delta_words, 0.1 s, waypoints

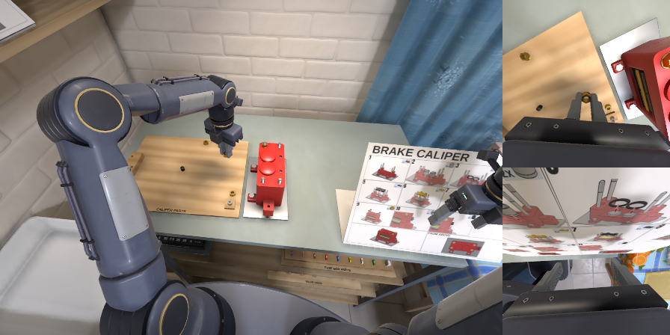R 493 495 240, -1 100 0, 100 1 -8, 92. L -84 535 509, 0 100 0, 82 0 -57, 16. Base. Head 12 50. Camera 1462, 0 77 64, 100 0 0

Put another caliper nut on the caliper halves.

R right 0 tipaway 0 L right 16 up 12 ccw 11 close 16 B501500500 E501500
